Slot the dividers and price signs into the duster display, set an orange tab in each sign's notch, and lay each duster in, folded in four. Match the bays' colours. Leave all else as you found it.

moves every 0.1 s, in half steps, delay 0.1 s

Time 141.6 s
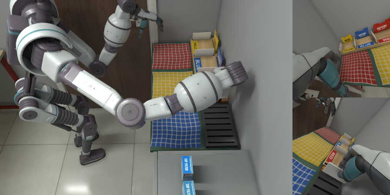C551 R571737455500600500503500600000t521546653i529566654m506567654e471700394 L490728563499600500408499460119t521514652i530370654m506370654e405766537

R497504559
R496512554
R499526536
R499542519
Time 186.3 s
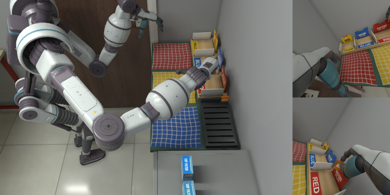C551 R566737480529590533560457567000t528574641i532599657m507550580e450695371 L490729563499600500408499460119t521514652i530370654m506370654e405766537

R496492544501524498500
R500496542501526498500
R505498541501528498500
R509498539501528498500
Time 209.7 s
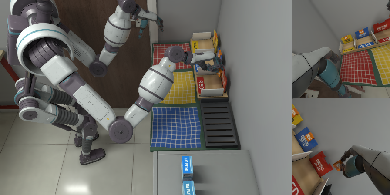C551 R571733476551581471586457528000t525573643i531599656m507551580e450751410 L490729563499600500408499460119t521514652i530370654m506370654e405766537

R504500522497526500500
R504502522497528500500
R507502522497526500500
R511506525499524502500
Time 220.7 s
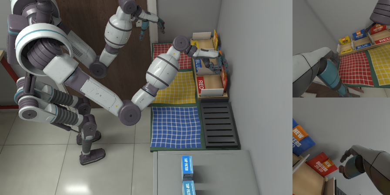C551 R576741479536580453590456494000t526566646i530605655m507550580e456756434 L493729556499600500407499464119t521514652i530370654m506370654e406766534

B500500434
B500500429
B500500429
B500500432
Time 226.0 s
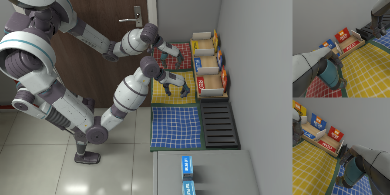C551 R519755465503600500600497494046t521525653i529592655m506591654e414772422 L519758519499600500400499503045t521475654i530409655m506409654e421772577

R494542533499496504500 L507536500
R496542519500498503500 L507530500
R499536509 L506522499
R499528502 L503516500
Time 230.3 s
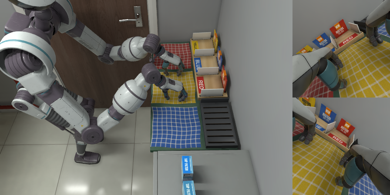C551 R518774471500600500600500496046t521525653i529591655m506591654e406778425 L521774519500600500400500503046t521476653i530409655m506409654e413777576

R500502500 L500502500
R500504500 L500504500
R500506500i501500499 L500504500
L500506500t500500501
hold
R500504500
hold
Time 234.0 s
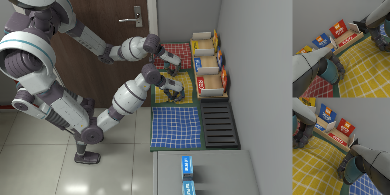C551 R518775471500600500600500496000t520546650i528558653m506568651e405778425 L521774518500600500400500504000t522449651i530437653m506441651e413777577

Rt504515496m500497500 Lm501502499
Rt505516495m500497499 Lt502485494i499514494m501503499
Li499515494
Rt505516495m500498500
Lt502484494i498514494
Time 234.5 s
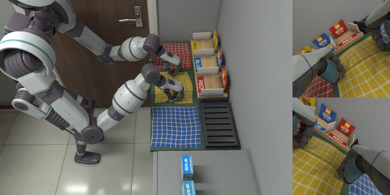C551 R518775471500600500600500496000t519546651i526558653m506564651e405778425 L521774519500600500400500504000t522449651i531438654m507442651e413777577

R501500498 L500500500
R501496498t505517495m500499500 L500496500i498514494m500503499
R502490501 L500490500
R502484501 L500486500
R500478500m500499500 L500480500i498515494
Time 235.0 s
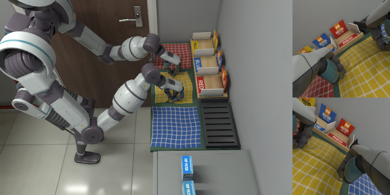C551 R518774471500600500600500496000t518547651i526559653m506563651e406778425 L521773519500600500400500504000t522449651i531438654m507443652e413777577

R500476500t505517494 L500476500t502483494
R500474500m500499500 L498476499m500503499
R500476500 L500478500
R500486500 L500486500t502482493i498516493m500504498
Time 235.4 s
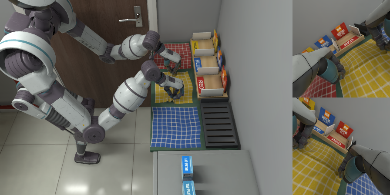C551 R518768471500600500600500496000t518547651i526559653m506563652e409777426 L521768518500600500400500504000t521449652i531438655m507443652e415776576

R500496500500498500500i503490494 Li498513494m500500499
hold
R501500498 L500500500500498500500t503482493i499513493
hold
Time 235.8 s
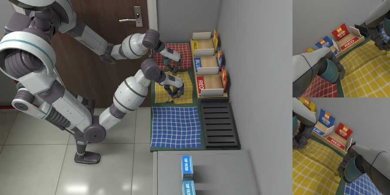C551 R518767471500600500600500497000t519549650i529560653m506563652e410776426 L521767518500600500400500504000t521449651i529437655m506442652e416775576

Ri499488495
Rt502493503i500511502m500510503 Lt502486494i499512495m500500499
Rt502490503i500513501m500512502 Lt501502499i499496499m499486502
R500502500t501486503i500516501m500515502 L497502500t500526503i501476502m499471504
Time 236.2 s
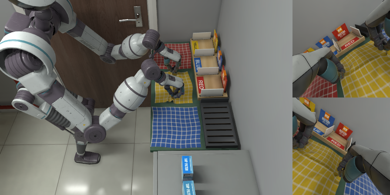C551 R518767471500600500600500497000t520550651i530563654m506565652e410776426 L521767518500600500400500503000t521448651i530436654m506441652e416775575

R500504500t500487501i500514500m500512500 Lt501532503i501470501m499465504
R500506500t500488500i500513500m500512500 L497504500t500531502i500476501m500478501
R500506500t500488500i500512500m500511500 L497504500i499483499m501485499
R498506499t500488500i500512500m500511500 L496506499
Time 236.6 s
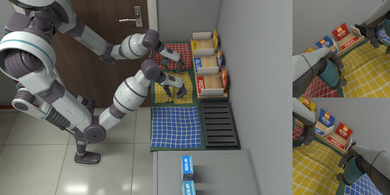C551 R518767471500600500600500497027t521534653i530582654m506582654e409776426 L520767519500600500400500503048t522476654i531409655m505407656e416775576

R498506499t500488500i500511500m500511500 L497506498
R500506500t500489500i500511500m500511500 L498506499
R500506500500502500500 L497506500t500501500
R500506500 L499508502
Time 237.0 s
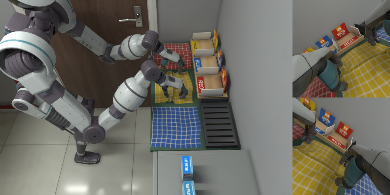C551 R518768471500600500600500497056t521520653i530596654m506596654e408777425 L519768518500600500400500503063t521484653i530400655m506400655e415776576

R499506502 L497508500
R500506500 L498506499
R500506500 L498506499
R500506500 L498506499
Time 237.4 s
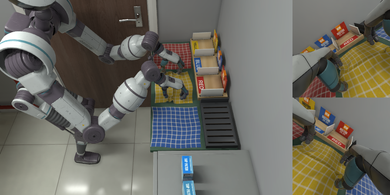C551 R518770471500600500600500496063t521516653i530600654m506600654e408777426 L519770519500600500400500503064t521484653i530400655m506400655e414777576

R502506501 L497506500
R500506500 L499506502
R500506500 L500506500
R500506500 L500506500
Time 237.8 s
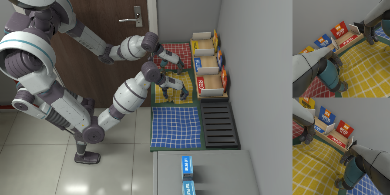C551 R518771471500600500600500496063t521516653i530600654m506600654e407777426 L519771519500600500400500503064t521484653i530400655m506400655e413777576

R500506500 L500506500
hold
R500504500 L500504500
hold
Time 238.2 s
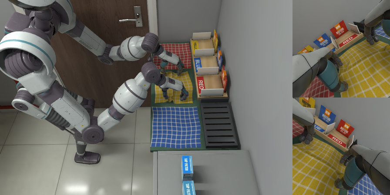C551 R518772471500600500600500496063t521516653i530600654m506600654e407778426 L519772519500600500400500503064t521484653i530400655m506400655e412777576

hold
hold
R500502500 L500502500
R500504500 L500506500
R500508500 L500508500
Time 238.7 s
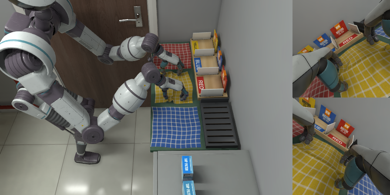C551 R518773471500600500600500496063t521516653i530600654m506600654e406778426 L519773519500600500400500503064t521484653i530400655m506400655e412777576

R500510500 L500510500
R500510500 L500510500
R500510500 L500510500
R500510500
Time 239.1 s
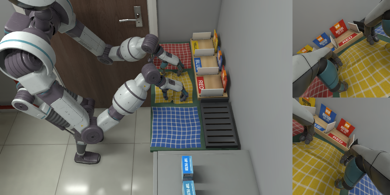C551 R518774471500600500600500496063t521516653i530600654m506600654e405778425 L519774519500600500400500503064t521484653i530400655m506400655e411778576

R500512500m500500501 L500508500
Rm500500501 L500510500m499500500
R500510500t501499500
hold
Li501501500
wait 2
Rt500502500i500497500m500498500 Lt500498500i500503500m500503500
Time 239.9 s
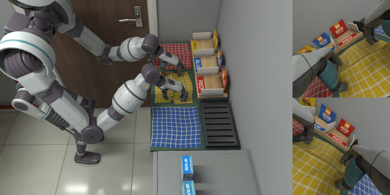C551 R518774471500600500600500496064t521516653i530600654m506600654e405778425 L518774518500600500400500503064t521484653i530400655m506399654e411778576

Rt500506500i500494500m500494500 Lt500494500i500506500m500506500
Rt500510500i500491500m500490500 Lt500491500i500509500m500510500
R500512500t500512500i500489500m499500500 Lt500488500i500512500m500512500
R500512500t500511500i500489500m500501500 Lt501500500i500512500m500512500
Rt500511500i500489500 L503512500t500502500i500513500m500512500
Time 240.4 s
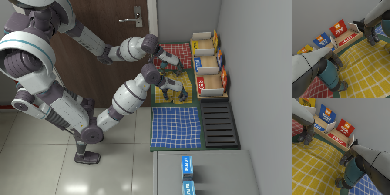C551 R518774471501600500600499496054t521520653i530591655m506597655e405778425 L518774519500600500400500503054t521481654i530406655m506407655e411778576

Rt500512500i500495500 Lt501496499i500503499m500501499
R503512500t500512500i499499500m500501500 Lt501484498i499507498m500502498
Rt501504499i499496499m500498500 Lt502474495i499513496m500505497
R503510500t501514497i499489498m500493499 Lt502471495i500515496m501507498
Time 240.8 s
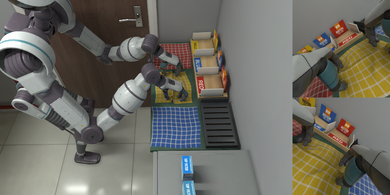C551 R518774471500600500600500496046t521525654i530585655m506599654e406778426 L518774519500600500400500503047t521481653i530413654m506414654e411778576

Rt502522495i500483496m500490499 L504508501t502478495i500511497m501506499
Rt502523494i500484495m500490498 L502508501t501489498i500509499m500505500
Rt502516496i500490497m500491499 Lt501494499i500508499m500505500
R496508499t501509497i500494498m500491499 Lt500495500i500508499m500505500
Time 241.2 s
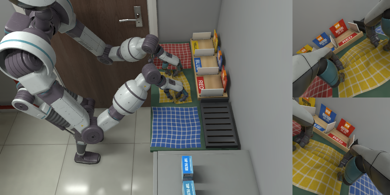C551 R519774471500600500600500496017t522544650i530569651m506594653e406778426 L519775519501600500400501503008t523452648i530426652m506421652e411778577

Ri500494499 Lm500506500
Rt501507498i500493498m500493499 L498508499t499499501i500504500
Ri500492498 Lt499503502i500502501
Rm500494499 Lt499504502i500501501m500503501
